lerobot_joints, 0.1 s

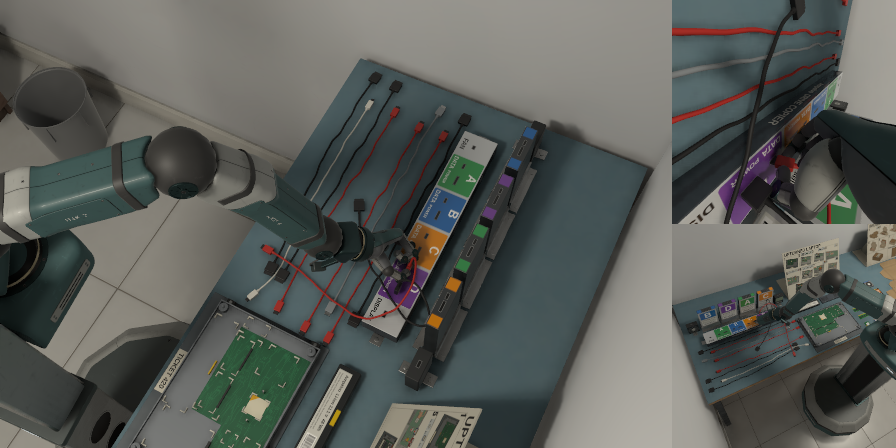R joints 58 71 87 -27 -76, 387 -578 43, -23 -74 -64, 97 -9 -24, 1, tips 15 36 105, 18 59 108, 7 45 63. Torso joints 768. Base. Camera -167 -757 1431, 39 23 -89, 38 -92 -7
{"j1.pos": 58.0, "j2.pos": 70.8, "j3.pos": 86.8, "j4.pos": -26.6, "j5.pos": -75.5, "grip.pos": 1, "thumb_x.pos": 15.2, "thumb_y.pos": 36.3, "thumb_z.pos": 105.4, "index_x.pos": 18.1, "index_y.pos": 59.3, "index_z.pos": 108.1, "middle_x.pos": 6.7, "middle_y.pos": 44.7, "middle_z.pos": 62.8, "t1.pos": 768.3, "forward.pos": 0.0, "left.pos": 0.0, "turn_left.pos": 0.0}

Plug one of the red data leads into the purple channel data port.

{"j1.pos": 57.9, "j2.pos": 71.0, "j3.pos": 87.2, "j4.pos": -28.0, "j5.pos": -75.7, "grip.pos": 0, "thumb_x.pos": 18.5, "thumb_y.pos": 42.8, "thumb_z.pos": 101.9, "index_x.pos": 20.1, "index_y.pos": 50.2, "index_z.pos": 104.1, "middle_x.pos": 6.7, "middle_y.pos": 44.7, "middle_z.pos": 62.7, "t1.pos": 768.2, "forward.pos": -0.1, "left.pos": 0.0, "turn_left.pos": 0.0}
